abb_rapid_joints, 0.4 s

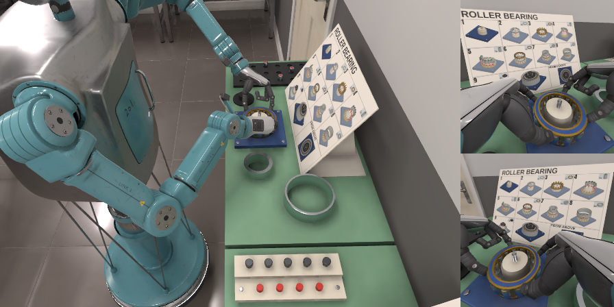R joints 30 4 -53 96 7 -57 74, 457 120 911, 0 64 -77, 100 -1 -1, 45, tips 13 6 124, 13 88 125, 7 44 68. L joints 75 67 -108 108 30 -10 98, 459 214 911, -1 -64 -77, -100 1 1, 45, tips 12 -6 124, 14 -89 125, 6 -44 69. Torso joints 364. Base. Camera 388 -638 1637, -3 67 -75, 100 0 -4
T_ROB_R: MoveAbsJ [29.7,4.0,-53.1,95.8,7.2,-57.2,73.7], vmax, fine, tool0;
T_ROB_R: g_MoveTo 44.6;
T_ROB_R: Set_thumb [13.1,6.3,124.1];
T_ROB_R: Set_index [13.5,88.0,124.8];
T_ROB_R: Set_middle [6.6,43.7,68.3];
T_ROB_L: MoveAbsJ [74.8,66.9,-107.9,108.2,29.9,-9.5,97.7], vmax, fine, tool0;
T_ROB_L: g_MoveTo 45.2;
T_ROB_L: Set_thumb [12.0,-6.0,123.9];
T_ROB_L: Set_index [13.7,-88.7,124.9];
T_ROB_L: Set_middle [6.4,-43.9,68.9];
Set_torso [363.6];
Set_base [0.0,0.0,0.0];

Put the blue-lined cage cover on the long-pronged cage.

T_ROB_R: MoveAbsJ [30.0,5.8,-51.9,99.8,9.3,-60.1,73.1], vmax, fine, tool0;
T_ROB_R: g_MoveTo 46.7;
T_ROB_R: Set_thumb [13.5,4.5,124.1];
T_ROB_R: Set_index [13.8,89.7,124.9];
T_ROB_R: Set_middle [6.6,43.7,70.3];
T_ROB_L: MoveAbsJ [84.0,68.7,-116.2,109.4,35.4,-7.5,94.6], vmax, fine, tool0;
T_ROB_L: g_MoveTo 46.6;
T_ROB_L: Set_thumb [12.0,-5.2,123.9];
T_ROB_L: Set_index [13.9,-89.6,125.0];
T_ROB_L: Set_middle [6.4,-43.9,69.6];
Set_base [0.0,0.1,0.0];
